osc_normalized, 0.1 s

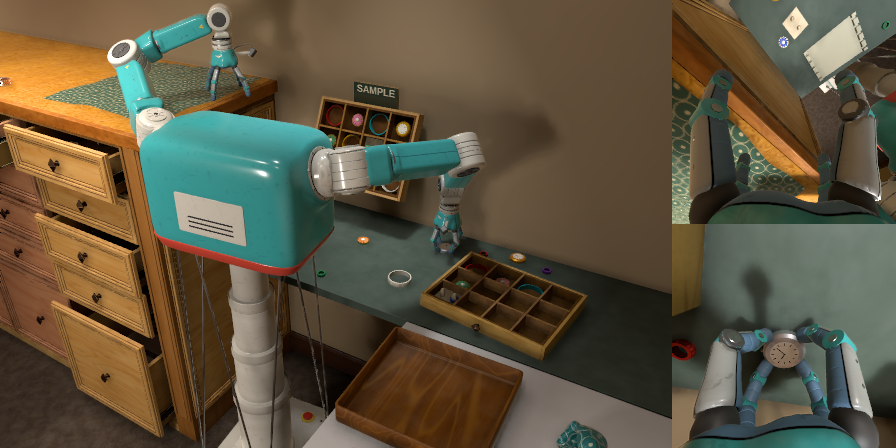R 492 -396 15, -1 0 -100, 60 80 0, 41, tips 0 -26 123, 27 0 123, 0 28 123, -28 0 123. L 386 289 461, 0 0 -100, 0 -100 0, 126, tips 0 73 123, 73 0 123, 0 -73 123, -73 0 123. Base. Camera -1083 -797 1021, 78 38 -50, 43 -90 -2

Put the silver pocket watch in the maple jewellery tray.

[0.002, 0.000, 0.029, 0.000, 0.000, 0.000, 0.60, 0.000, 0.000, 0.000, 0.000, 0.000, 0.000, 0.000, 0.000, 0.000, 0.000, 0.000, 0.000, 0.000, 0.000, 0.000, 0.000, 0.000, 0.000, -1.00, 0.000, 0.000, 0.000, 0.000, 0.000, 0.000, 0.000, 0.000, 0.000, 0.000, 0.000, 0.000, 0.000, 0.000, 0.000]
